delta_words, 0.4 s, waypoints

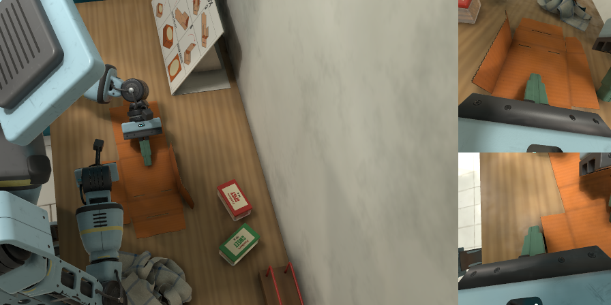R -269 1484 871, -15 79 60, 97 0 25, 0. L -129 1485 908, 21 57 -80, -97 1 -24, 0. Base. Camera 2281, 6 84 54, 100 -7 0

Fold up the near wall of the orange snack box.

R right 9 up 8 away 2 ccw 1 L left 2 down 6 away 1 tipaway 1 tipleft 1 open 1 B500500500
